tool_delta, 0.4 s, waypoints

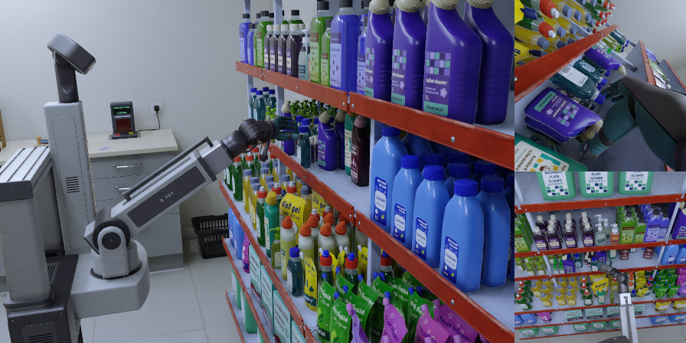R 133 366 1766, 96 14 25, -25 0 97, 93, tips 15 -10 122, 22 104 119, 4 105 123, -13 105 119, -28 102 98. Base. Camera 832, -1 27 96, 100 4 0

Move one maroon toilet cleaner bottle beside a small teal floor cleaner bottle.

R491356564497500499500t500498500i500502499m500502500r500503499l500502499 B500500500
